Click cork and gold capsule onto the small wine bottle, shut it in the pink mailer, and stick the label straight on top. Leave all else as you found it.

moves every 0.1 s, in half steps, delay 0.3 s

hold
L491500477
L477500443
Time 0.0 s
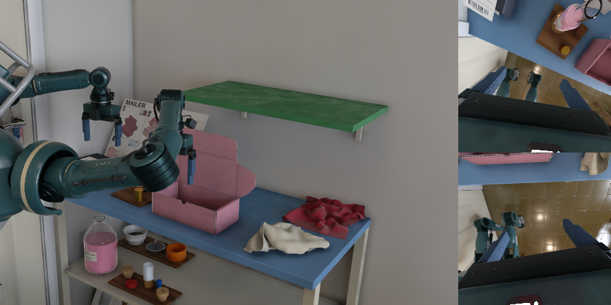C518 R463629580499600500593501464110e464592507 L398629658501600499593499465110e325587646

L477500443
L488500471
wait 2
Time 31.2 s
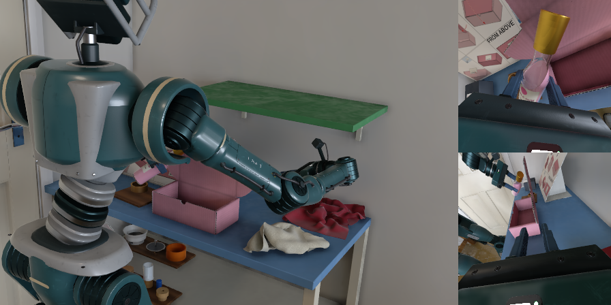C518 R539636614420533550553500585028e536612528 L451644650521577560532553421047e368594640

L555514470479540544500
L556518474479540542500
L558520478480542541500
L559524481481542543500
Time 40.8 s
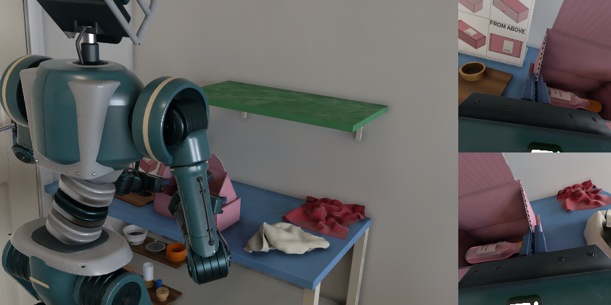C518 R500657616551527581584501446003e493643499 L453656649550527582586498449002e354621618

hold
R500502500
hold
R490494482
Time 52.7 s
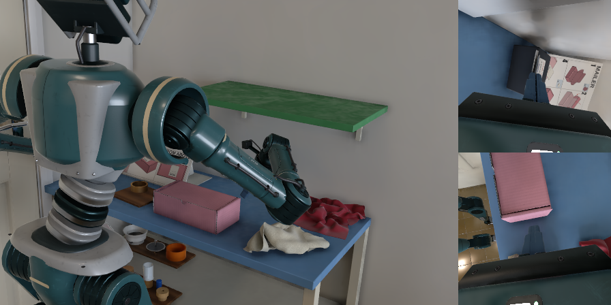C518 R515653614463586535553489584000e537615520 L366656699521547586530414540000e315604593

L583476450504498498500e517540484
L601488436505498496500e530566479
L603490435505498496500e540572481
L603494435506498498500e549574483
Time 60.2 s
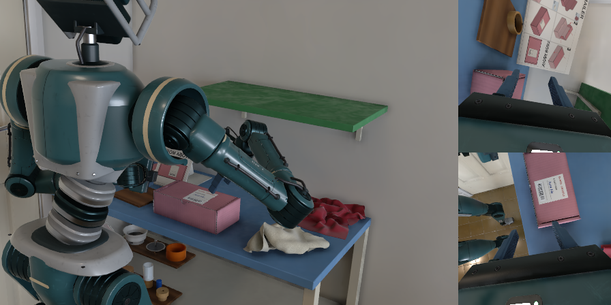C518 R498640598459587529553496585070e539613512 L441647644517529594516405526060e357638593

L471480512500500500510
L443460524
L437456525
L448462522e450480495
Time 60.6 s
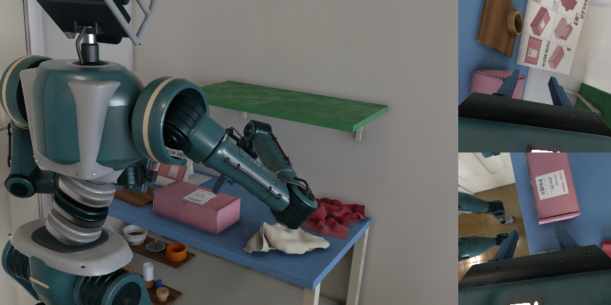C518 R499641598459587529553497585070e539613512 L441647645517529594516405527060e355637594

L471478512e472492486
hold
hold
L500500500
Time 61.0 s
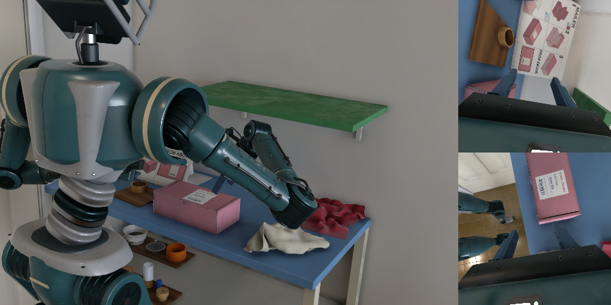C518 R498641599459587529553497585070e539613512 L429638650517529594516405527070e345633594

hold
hold
hold
hold
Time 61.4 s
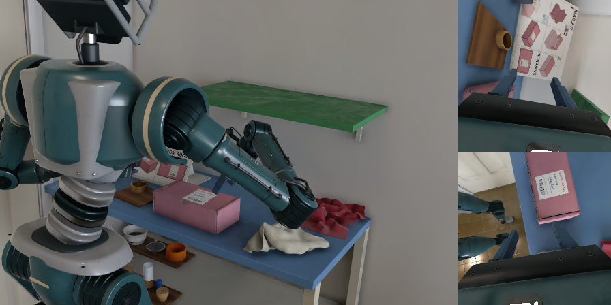C518 R499641598459587529553497585070e539613512 L428638650517529594516405526070e345633593

hold
hold
hold
hold
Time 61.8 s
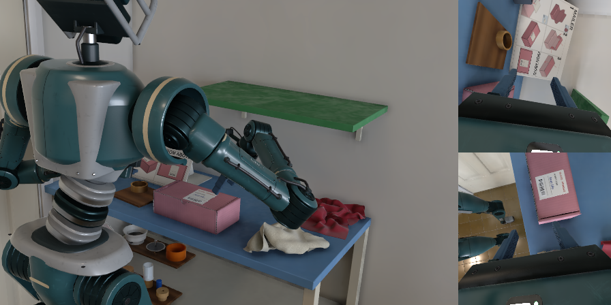C518 R498641598459587529553497585070e539613512 L428638650517529594516405526070e345633593

done
